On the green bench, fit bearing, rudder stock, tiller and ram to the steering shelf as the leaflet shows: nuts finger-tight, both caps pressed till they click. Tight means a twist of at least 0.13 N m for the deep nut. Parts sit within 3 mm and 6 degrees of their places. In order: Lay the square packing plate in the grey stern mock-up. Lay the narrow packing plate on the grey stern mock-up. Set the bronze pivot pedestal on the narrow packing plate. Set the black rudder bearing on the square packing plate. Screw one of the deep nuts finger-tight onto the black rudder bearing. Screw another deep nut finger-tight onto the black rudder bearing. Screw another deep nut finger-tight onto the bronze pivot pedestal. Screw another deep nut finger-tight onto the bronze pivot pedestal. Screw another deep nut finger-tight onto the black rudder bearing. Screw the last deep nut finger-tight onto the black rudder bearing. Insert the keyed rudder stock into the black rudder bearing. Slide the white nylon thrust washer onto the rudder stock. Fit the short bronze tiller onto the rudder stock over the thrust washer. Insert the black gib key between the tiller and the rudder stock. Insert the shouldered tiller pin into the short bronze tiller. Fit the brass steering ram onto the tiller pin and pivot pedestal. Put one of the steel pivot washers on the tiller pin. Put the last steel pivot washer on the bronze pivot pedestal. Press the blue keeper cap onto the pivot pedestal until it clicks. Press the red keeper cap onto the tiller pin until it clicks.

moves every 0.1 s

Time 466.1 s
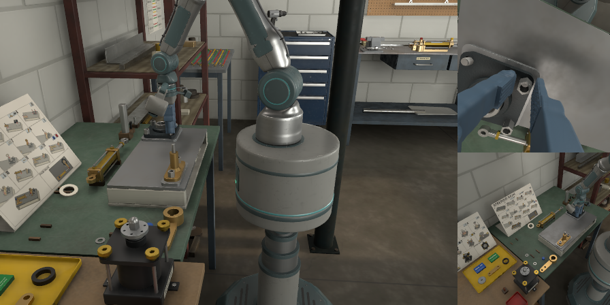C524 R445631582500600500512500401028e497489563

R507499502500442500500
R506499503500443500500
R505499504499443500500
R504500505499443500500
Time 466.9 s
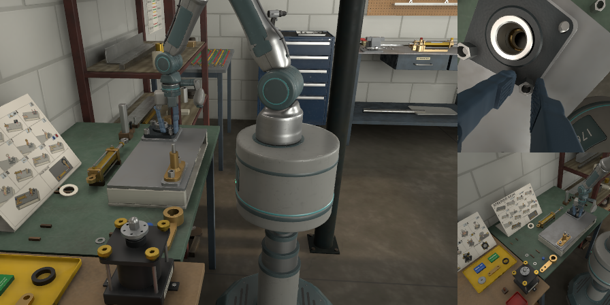C524 R447632585500600500596500528028e497489565

R499499500500485500500
hold
hold
hold
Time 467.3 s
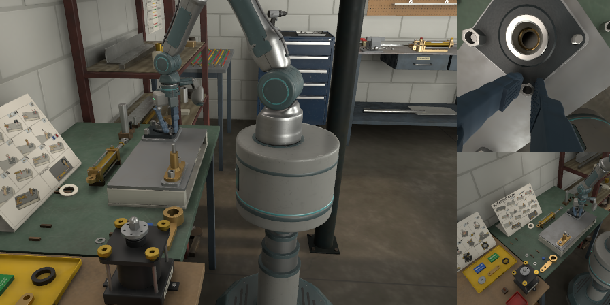C524 R446632586500600500591500541018e497489565

hold
hold
R502498497500525501500
R502498496501549501500
R501498495501557500500
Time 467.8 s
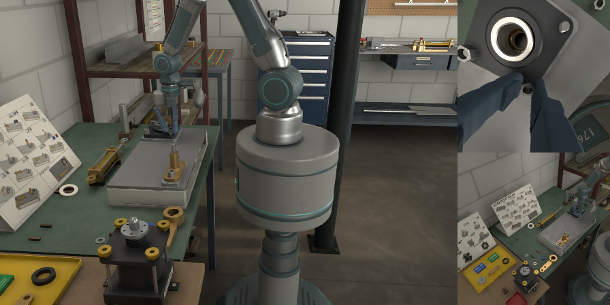C524 R447632585500600500600500505018e497489565

R501498495500557500500
R500498495500558501500
R499498495501558500500
R498498496501558500500
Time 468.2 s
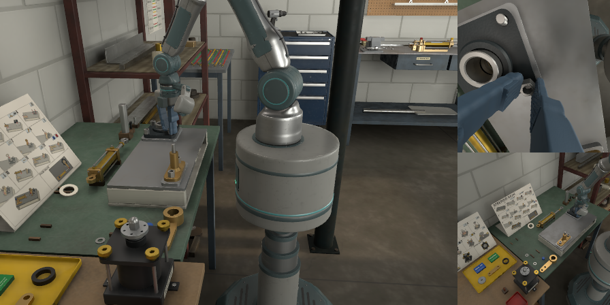C524 R446632583500600500568500427018e497489564

R498498497501557500500
R497498498501557500500
R497498499501558500500
R497498500501558500500
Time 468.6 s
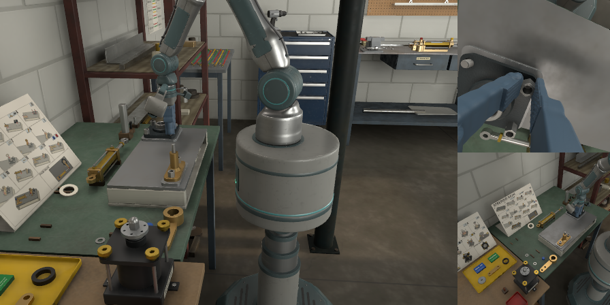C524 R444632583500600500487500401018e495490564

R498498501501558500500
R498498501502558499500
R499498502502558499500
R499498503501557499500
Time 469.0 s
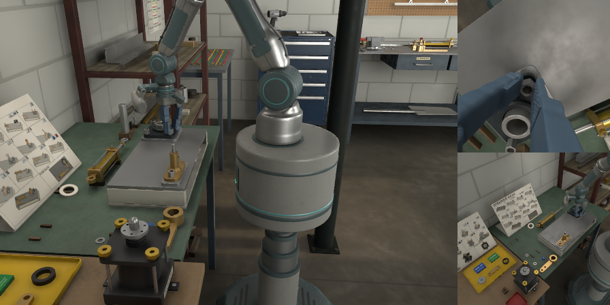C524 R442633584500600499416500447018e495490565

R500498503501557499500
R501498503501558499500
R502498503501558499500
R503498503501558498500
